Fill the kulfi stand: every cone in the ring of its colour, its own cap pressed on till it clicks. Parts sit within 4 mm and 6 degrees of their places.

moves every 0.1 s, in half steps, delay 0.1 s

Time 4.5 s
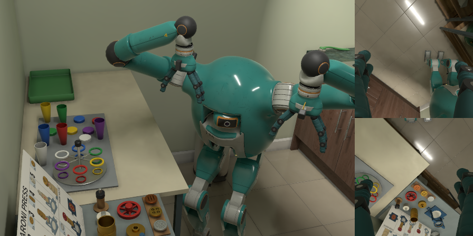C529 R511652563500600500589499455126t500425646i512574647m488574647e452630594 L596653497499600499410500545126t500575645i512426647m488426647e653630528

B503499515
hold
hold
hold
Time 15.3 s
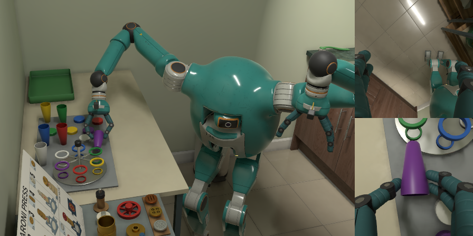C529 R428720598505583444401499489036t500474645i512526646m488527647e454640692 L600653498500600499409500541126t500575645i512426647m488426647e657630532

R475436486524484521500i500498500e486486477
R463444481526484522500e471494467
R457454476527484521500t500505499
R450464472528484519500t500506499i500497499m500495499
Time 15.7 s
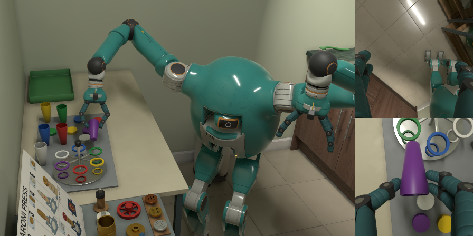C529 R423706596496592460404486477037t500473645i512526646m488527647e451636687 L600653497500600499409500541126t500575645i512426647m488426647e657630531

R443474469528486519500
R441482467528486519500t500505499
R442484463528486519500i500496499
R446486458530486518500
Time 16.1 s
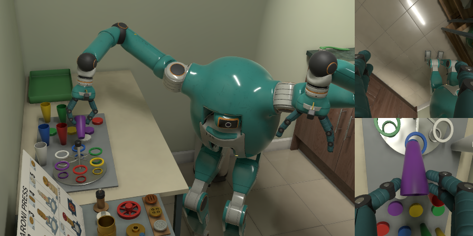C529 R411700590486597479410479463036t500473645i512526646m488527647e441637674 L600653497500600499409500541126t500575645i512426647m488426647e657630532

R451486452530486518500t500506499m500494499
R457486446532488518500
R466486439532488518500
R481486433532490518500m500495499
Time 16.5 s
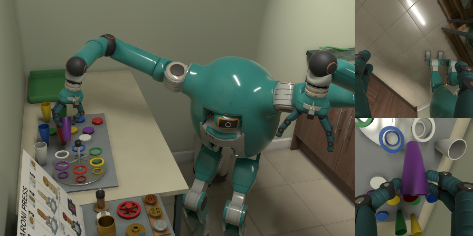C529 R400697581475597499417478449036t500473645i512526646m488527647e430646654 L600653497500600499409500541126t500575645i512426647m488426647e657630532

R492486430532490518500t500505499i500497500e486536376
R504488432532490515500t500504499m500496499
R512488434531492513500
R518492436531494513500t500503499i500498499m500497499e521490396 Le502500501
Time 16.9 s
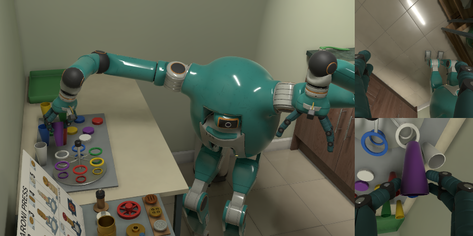C529 R398694566464591519423483438037t500473645i512526646m488527647e426655629 L600653497500600499409500541126t500575645i512426647m488426647e657630532

R522494435531492513500e534458397
R525492434534492513500e546452392
R525498434535494515500t500505499m500496499e557464388
R523508437534496513500t500507498i500496499m500494499e564484394
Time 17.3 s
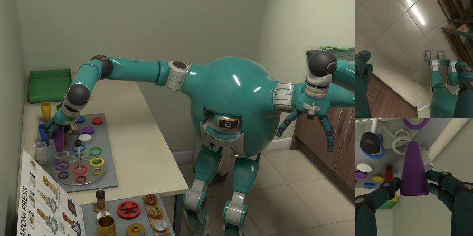C529 R402692553454581538428491431037t500472645i512526646m488527646e433649606 L600653498500600499409500541126t500575645i512426647m488426647e657630532

R518524452526498510500t500508498i500495499m500493499e555502413
R512534471518498507500e538510441
R505526488509498505500e519506472
R500512497t500507499m500494499e507500492
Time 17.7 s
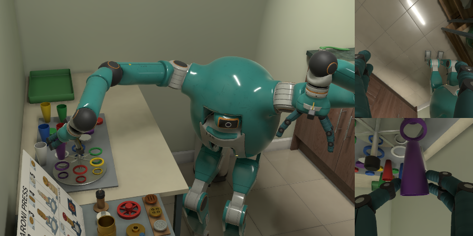C529 R406695543447568552430499429036t500473645i512526646m488527647e445648587 L600653497500600499409500541126t500575645i512426647m488426647e657630532

R499502502500500500500t500506499
Ri500497500m500495499
R500502500t500505499m500496499
Rt500504499i500498500
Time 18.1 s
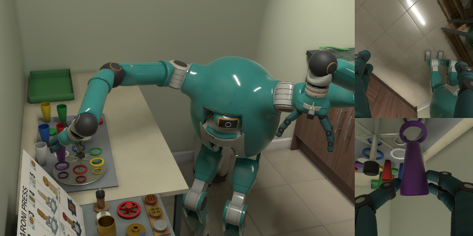C529 R406697543447566553430500429036t500473646i512526646m488527647e446648586 L600653497500600499409500541126t500575645i512426647m488426647e657630532

R500506500t500503499m500497499
R501520498t500502499i500498499e504502493
R501536496e507506492
R501548496t500504499e504516493
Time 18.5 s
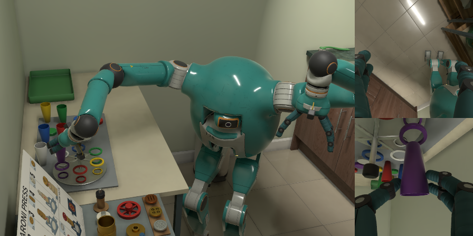C529 R406699543447566553430500429037t500472645i512526646m488527646e446649585 L600653497500600499409500541126t500575645i512426647m488426647e657630532

R500552500t500507498i500497499m500495499e498524493
R500548500t500510498i500495499m500493499e498526493
R500538500i500494499e500518494
R500530500
